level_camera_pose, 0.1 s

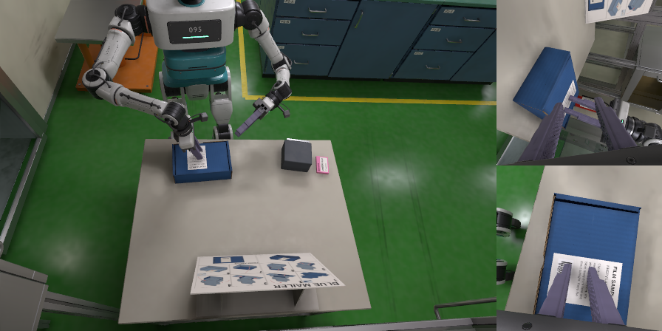R -107 1001 632, 26 97 3, 15 -1 -99, 27. L 53 941 704, -68 27 -68, 6 -90 -43, 50. Base. Camera 1885, 8 86 50, 100 -9 0
R473750408526597503515499401027 L513735426432527432506410457050 B500500500

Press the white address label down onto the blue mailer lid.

R473754408526597504515500401027 L514735426432527432507410457050
